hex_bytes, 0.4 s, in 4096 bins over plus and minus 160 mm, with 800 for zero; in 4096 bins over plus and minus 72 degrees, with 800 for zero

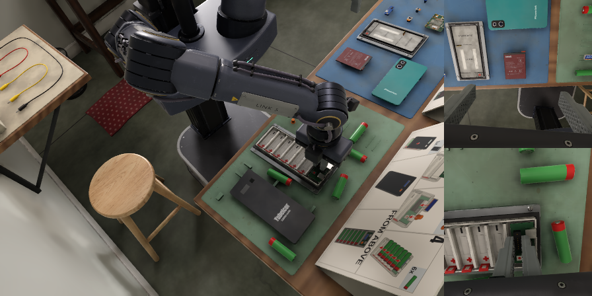R 99 705 362, 1 100 0, 74 0 -67, 9. L 259 508 696, 0 100 0, -77 0 -64, 110. Base. Camera 742, -17 84 52, 98 20 0

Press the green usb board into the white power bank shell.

7E8805815800800800FFF800800800800800800000800800800
